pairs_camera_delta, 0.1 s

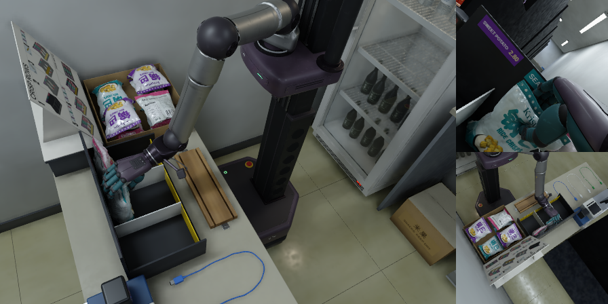R -332 122 1063, -58 67 47, -56 10 -82, 42, tips 15 17 124, 21 74 125, 4 74 125, -13 74 122, -28 77 109. Base. Camera 1896, 8 -63 -77

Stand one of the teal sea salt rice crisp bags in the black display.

position x=-1 y=+1 z=+0 grip=+2 thumb thumb_x=+0 thumb_y=-2 thumb_z=+0 index index_x=+0 index_y=+0 index_z=+0 middle middle_x=+0 middle_y=+0 middle_z=+0 ring ring_x=+0 ring_y=+0 ring_z=+0 little little_x=+0 little_y=+1 little_z=+0 | base forward=+0 left=+0 turn_left=+0.0
